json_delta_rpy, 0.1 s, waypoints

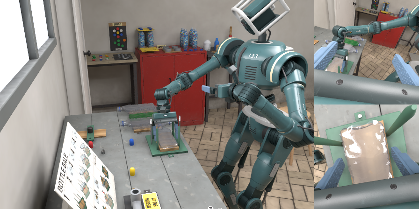R 550 16 48, 7 40 -92, 99 -17 0, 93. L 407 216 343, -1 -99 -16, -100 2 -4, 110. Base. Camera 1054 1232 728, -33 -87 -36, -93 36 -2

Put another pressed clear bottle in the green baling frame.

{"right": {"position": {"x": 0.0, "y": 0.0, "z": 2.0}}, "left": {"position": {"x": 0.0, "y": -0.1, "z": 0.1}}, "base": {"forward": -0.1, "left": -0.1, "turn_left": 0.0}}
